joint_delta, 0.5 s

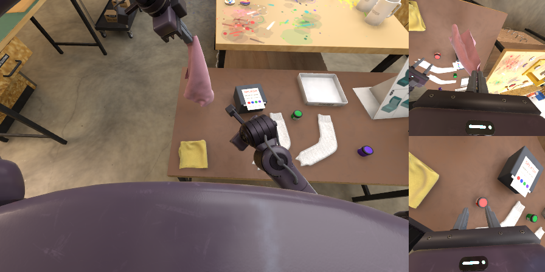R joints -6 25 -34 131 14 -92 -22, 405 -121 111, 42 0 -91, 69 -65 32, 38. L joints 101 41 -79 97 -75 4 65, 576 74 364, 37 -39 -84, 93 16 34, 2. Torso joints 747. Base. Camera 118 3 657, 45 2 -89, 5 -100 0

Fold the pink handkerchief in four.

L500500500500500500500498 B500500500
